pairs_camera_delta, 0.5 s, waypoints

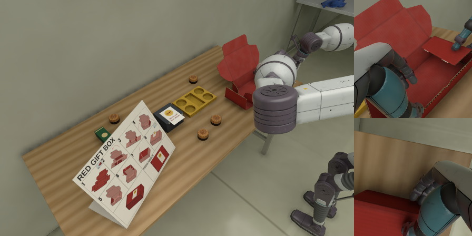R 613 -256 1395, -77 58 25, 53 37 76, 50, tips 21 23 154, 30 93 155, 6 94 154. L 471 -189 1233, 16 64 75, 32 69 -65, 41, tips 21 -27 153, 30 -89 155, 6 -89 155. Base. Camera 1697, -4 -69 -72

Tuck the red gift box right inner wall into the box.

R: position x=-1 y=+1 z=+1 rotation rx=-0.1 ry=+0.1 rz=-0.1 grip=-15 thumb thumb_x=+0 thumb_y=+5 thumb_z=-1 index index_x=+0 index_y=+0 index_z=+0 middle middle_x=+0 middle_y=-2 middle_z=+0 | L: position x=+28 y=+10 z=+14 rotation rx=+1.8 ry=-8.9 rz=-17.7 grip=+5 thumb thumb_x=+1 thumb_y=+2 thumb_z=+0 index index_x=+0 index_y=-2 index_z=+0 middle middle_x=+0 middle_y=-2 middle_z=+0 | base forward=+0 left=+0 turn_left=+0.0
